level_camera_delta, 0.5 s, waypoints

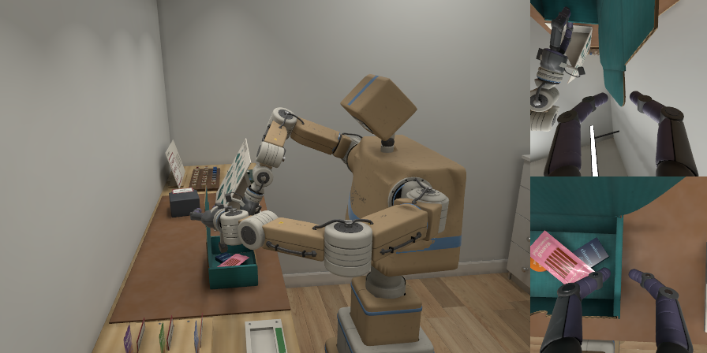R -118 626 1306, -42 91 -5, -10 0 99, 26, tips 0 -20 147, 0 23 147. L -172 445 1104, -40 17 90, -91 -1 -41, 32, tips 0 25 147, 0 -24 146. Base. Camera 693, -1 30 95, 100 3 0

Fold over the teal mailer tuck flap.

R501506500500500500481t500510500i500491500 L494502511500500499500i500500500
